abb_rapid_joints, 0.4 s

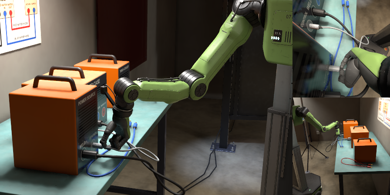R joints 33 14 67 -95 169, 606 -342 45, 66 -12 -74, -75 -19 -63, 0, tips 15 36 107, 20 53 108, 7 45 63, -10 43 56. Torso joints 806. Base. Camera 1415 695 588, -67 -69 -27, -72 69 1
MoveAbsJ [33.2,14.0,66.5,-94.9,168.5], vmax, fine, tool0;
g_MoveTo 0.0;
Set_thumb [14.6,36.4,106.7];
Set_index [19.8,53.4,108.3];
Set_middle [6.6,44.6,63.1];
Set_ring [-9.9,43.1,56.3];
Set_torso [805.6];
Set_base [0.0,0.0,0.0];

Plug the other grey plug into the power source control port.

MoveAbsJ [33.0,14.2,67.2,-94.8,168.8], vmax, fine, tool0;
g_MoveTo 0.6;
Set_thumb [18.8,49.8,98.5];
Set_index [21.2,40.2,99.6];
Set_ring [-9.9,43.1,56.2];
Set_base [0.1,0.0,-0.1];
